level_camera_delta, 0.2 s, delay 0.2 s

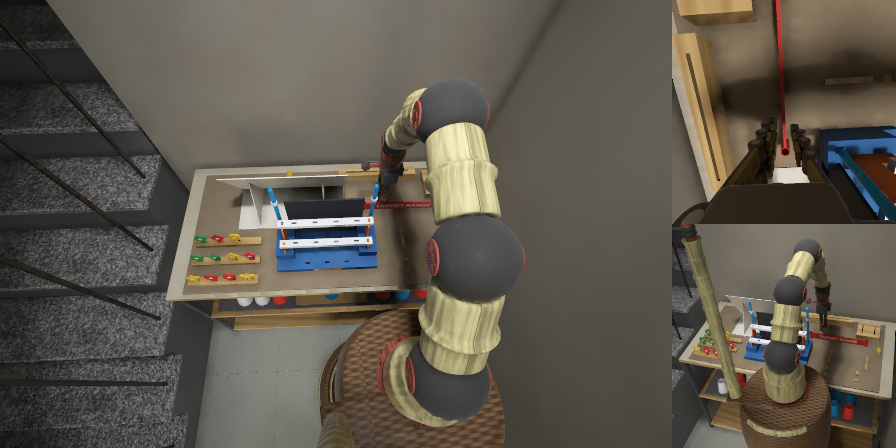R 177 928 634, 0 100 0, 3 0 -100, 21. Base. Camera 1036, 0 88 48, 100 0 0

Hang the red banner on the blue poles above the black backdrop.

R504534501
